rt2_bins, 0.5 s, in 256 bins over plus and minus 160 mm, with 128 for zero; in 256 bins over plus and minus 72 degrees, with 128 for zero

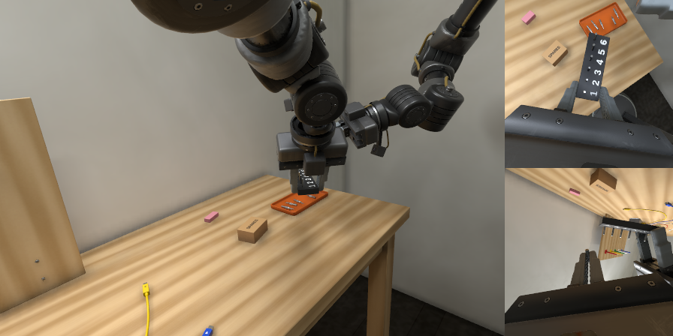R 466 -137 221, 87 41 -26, -49 79 -37, 6. L 451 -10 160, 22 -45 -86, -90 -43 0, 39. Base. Camera 300 503 369, 44 -85 -30, -90 -43 -9

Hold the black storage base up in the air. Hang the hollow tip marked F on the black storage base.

0 150 154 125 166 124 122 255 126 123 138 127 128 135 186 128 128 128
